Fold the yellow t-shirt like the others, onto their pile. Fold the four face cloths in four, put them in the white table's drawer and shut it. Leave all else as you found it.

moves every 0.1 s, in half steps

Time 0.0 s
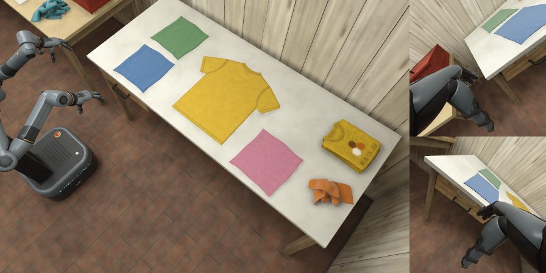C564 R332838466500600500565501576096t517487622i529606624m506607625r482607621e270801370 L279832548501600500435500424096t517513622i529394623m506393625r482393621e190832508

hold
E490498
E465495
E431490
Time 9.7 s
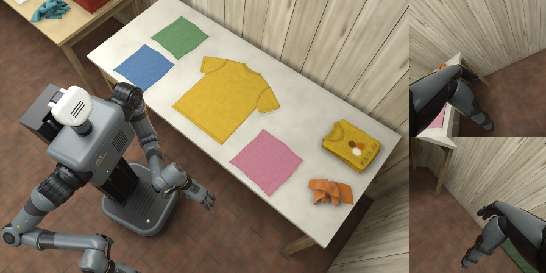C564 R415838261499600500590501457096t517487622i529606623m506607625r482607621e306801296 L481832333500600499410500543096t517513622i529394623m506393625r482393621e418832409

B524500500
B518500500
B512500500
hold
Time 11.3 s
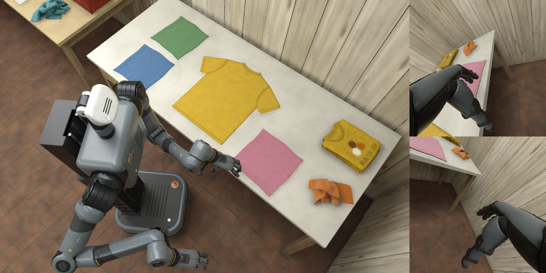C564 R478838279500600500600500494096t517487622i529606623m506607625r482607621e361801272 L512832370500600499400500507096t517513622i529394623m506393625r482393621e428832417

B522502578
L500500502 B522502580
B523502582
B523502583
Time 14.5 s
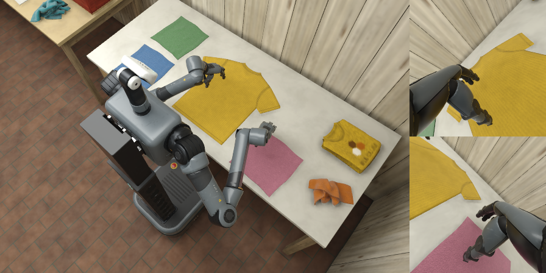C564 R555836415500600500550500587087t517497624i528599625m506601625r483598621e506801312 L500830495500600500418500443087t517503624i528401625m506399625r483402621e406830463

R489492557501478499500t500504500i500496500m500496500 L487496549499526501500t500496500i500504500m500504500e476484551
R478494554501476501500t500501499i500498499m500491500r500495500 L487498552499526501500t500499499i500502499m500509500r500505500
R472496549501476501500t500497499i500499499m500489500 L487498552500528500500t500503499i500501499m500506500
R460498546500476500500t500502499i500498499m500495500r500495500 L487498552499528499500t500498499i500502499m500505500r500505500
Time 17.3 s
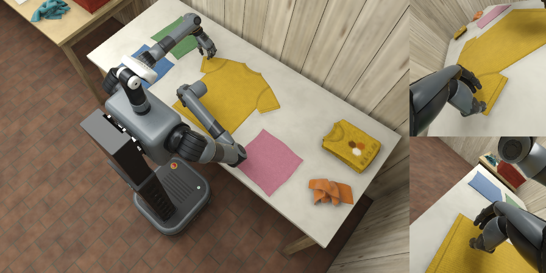C564 R457845472500600500430500572031t516523624i526570625m506571624r485571621e522818381 L487846551500600500420500560030t517477624i526430624m506430624r485429621e413799501

R448518498500488500500 L501516507501512499500
R451516498500488500500 L501514504501510499500
R459514499500490500500 L500512503500508500500
R475508498
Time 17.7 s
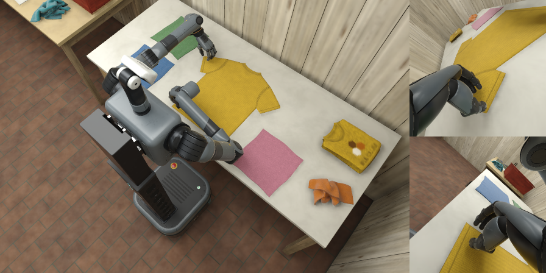C564 R448848472501600500425500566031t516523624i526570625m506571624r485571621e518819386 L488849552500600500424500565030t517477624i526430624m506430624r485429621e417796502

hold
L501500499
hold
L500502500
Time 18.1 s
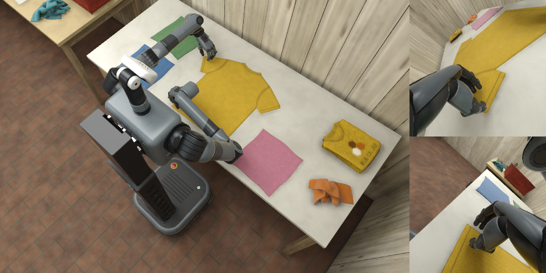C564 R448849471500600500425500566031t516523624i526570625m506571624r485571621e517819386 L488849552500600500424500565030t517477624i526430624m506430624r485429621e417795502

R501504499 L500506500
R500510497499498501500 L499510499
R500514497 L499512499500502500500
R499516496 L499516499
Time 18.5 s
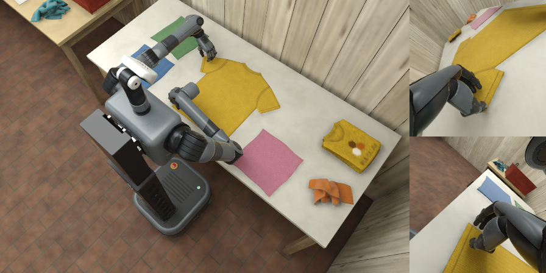C564 R448851471500600499424500565031t516523624i526570625m506571624r485571621e517819386 L488851552500600500425500566030t517477624i526430624m506430624r485429621e418795502

R499514496501500501500 L500514500
R500512497 L500512500
hold
hold
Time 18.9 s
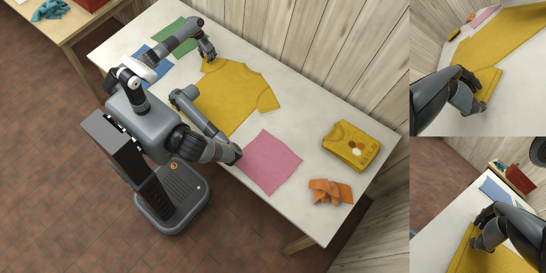C564 R448853471499600500424499565031t516523624i526570625m506571624r485571621e517820384 L488853552500600500425500566030t517477624i526430624m506430624r485429621e419795502

hold
R500500500 L500500500
R500504500 L500504500
R500506500 L500506500
R500506500 L500506500
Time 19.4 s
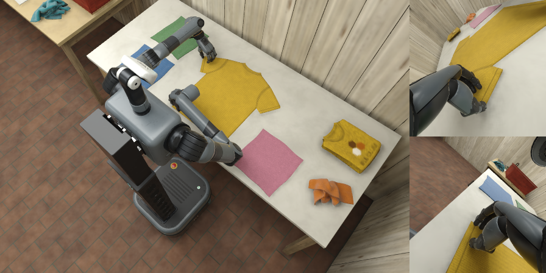C564 R448854471499600500424499565031t516523624i526570625m506571624r485571621e517820384 L488854552500600500425500566030t517477624i526430624m506430624r485429621e419795502

R500506500 L500506500
R500508500 L499506499
R500508500 L499508499
R500508500
R500508500t501500500 Li500499501
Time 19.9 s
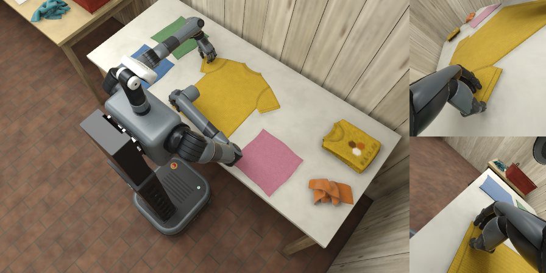C564 R447855471499600500424499565031t516523624i526570625m506571624r485571621e517820384 L488854552500600500425500566030t517477624i526430624m506430624r485429621e419795501

hold
Lm500499501
hold
Li500498500
Rt501501500i500498499r500496500 L500508500t500497500i500502500m500501500r500505500
R503508497t501509499i500494499m500498500r501494500 L501508499t501491498i500505499m500502499r501507500
R504506496t502520495i499488497m500495499 L503508497t502481495i499511497m500505498
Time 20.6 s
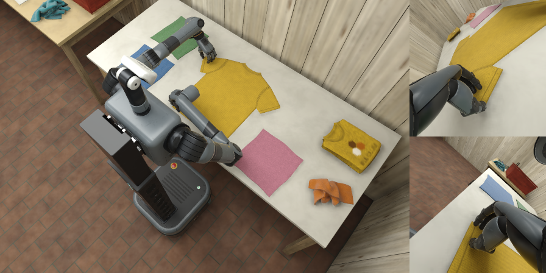C564 R448855470500600500424500565029t516524623i525568624m506571624r486568621e517820384 L488854552500600500425500566027t517475623i525432625m506431624r486433621e420795501

R504506496t504532489i499483495m500491497 L503508497t503471490i499517495m500508497r500504500
Rt504533486i499482494m500489497r500497500 L503506497t503470488i499518494m500509497
R503504497t503522490i499487495m500491498r500496500 L503504497i499514495m500508498r500503500
R504504496i499486495m500493498r500496500 L502504496t503482491i499514495m500507499r500503500
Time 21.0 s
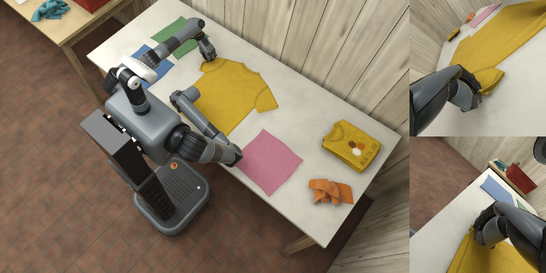C564 R448855470499600500424499565000t517546618i525559622m506562622r486563621e517820383 L489855551500600500425500566000t517454618i525441622m506440621r486437621e420796501

R504504496t504517491i499484494m500493498r500496500 L504506496t503483491i499515494m500506499r500504500
R504506496t504519491i499482494m500492498r500496500 L504506496t504481491i499517494m500506499r500504500
R504506496t504519490 L504508496t504480490i499517494m500506499r500504500
R506506498t504520490i498481493m500491497r500497500 L504508496i499518493m500506498
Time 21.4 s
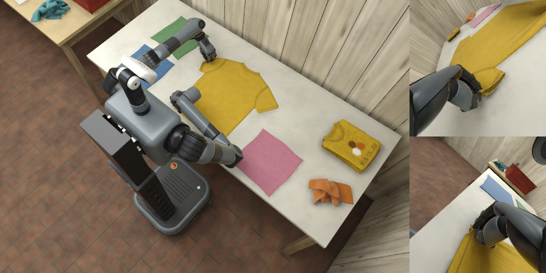C564 R449855469499600501424499565000t517547618i525558623m506560623r486558621e518820382 L489855551500600500425500566000t517454619i524442623m506442622r486442621e420796501

R507508496t504521489i498480492m500491497r500497500 L504508496t504478489i498519493m500507498r500503500
Rm500491497r500497500 L504508496m500508497r500503500
Ri499482492r500497500 Lt504477488
Rt505519490i498481492m500490497r500497500 Lt505476487i498519491m500508497r500502500
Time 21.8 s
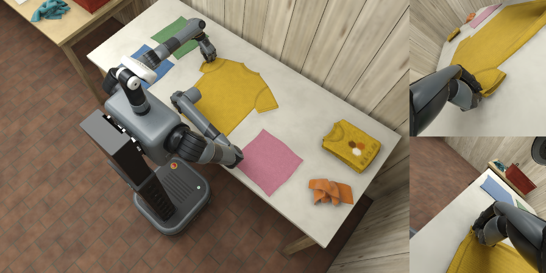C564 R449855469499600501424499565000t516549618i524555623m506558623r487555621e518820381 L490855550500600500425500566000t517455619i524444624m506443623r487445621e420796501

Rt506520489m500490496 Lt505475487i498520491m500509497r500502500
Rr500498500
Rt506521489i499482492m500489496r500498500
Ri499482491 Lt505474486m500509496r500501500
Li498521491r500501500
R504508499t506522488i498481491m500488495r500498499
Lm500510496r500501500
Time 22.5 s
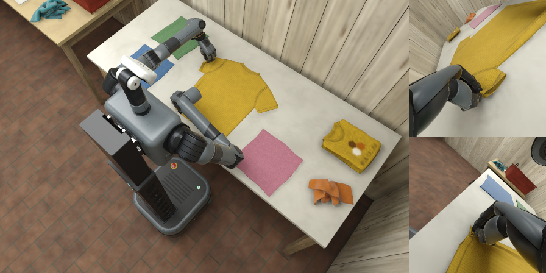C564 R449855469499600501424499565000t515550619i524553624m506558624r487552621e518820381 L490854550500600500425500566000t517456620i524444624m506444624r487448621e420796501

Rt506522487 Lt505473485i498521490
Ri498480490r500498500 Lr500501500
Rm500487494 Lt505472485
R503506500 L501504499501500501500
R504504499500500500500 L504496496
R506500498501500501500 L506486495503500503500i498522490m500510495r500501500
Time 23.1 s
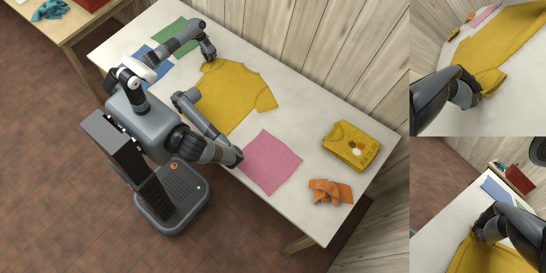C564 R449855469499600501424498565000t515550619i524553624m506558625r487550621e518820381 L490854549500600500425500566000t517455621i524444625m506444624r487449621e419797501

R504496496 L507478493
R503494497503502503500 L509474492503498503500m500511495
R503492497 L510472491503498503500t505472484
R504490496503500503500 L513470491503500503500
